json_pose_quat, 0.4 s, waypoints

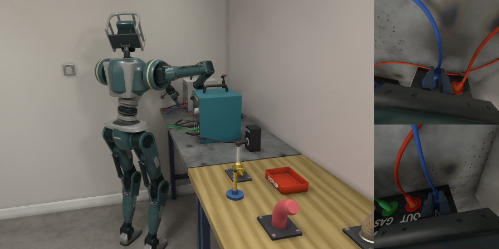R 558 -264 938, 27 -27 -92, 69 72 0, 13. L 550 11 935, 32 -29 -90, 68 73 0, 13. Base. Camera -1248 -1305 1487, 78 54 -30, 56 -83 -3
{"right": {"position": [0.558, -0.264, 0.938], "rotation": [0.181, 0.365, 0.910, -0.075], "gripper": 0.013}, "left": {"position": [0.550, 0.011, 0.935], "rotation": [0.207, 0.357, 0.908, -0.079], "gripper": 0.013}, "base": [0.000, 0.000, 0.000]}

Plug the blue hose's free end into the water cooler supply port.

{"right": {"position": [0.567, -0.271, 0.939], "rotation": [0.198, 0.364, 0.907, -0.078], "gripper": 0.000}, "left": {"position": [0.552, 0.010, 0.934], "rotation": [0.205, 0.357, 0.908, -0.079], "gripper": 0.000}}
